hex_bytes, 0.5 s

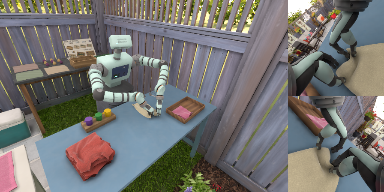R 91 761 917, 14 98 16, 83 -3 -55, 0, tips 13 30 105, 19 42 106, 7 42 105. L 147 752 941, -4 100 2, -9 -3 100, 38, tips 13 -14 104, 18 -65 105, 3 -64 105. Base. Camera 775, 2 53 85, 100 -4 0

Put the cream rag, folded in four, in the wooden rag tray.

800800800800800800FFF8008008008008008008008008007F77F6885800800800881800800800800800800800800800800800800
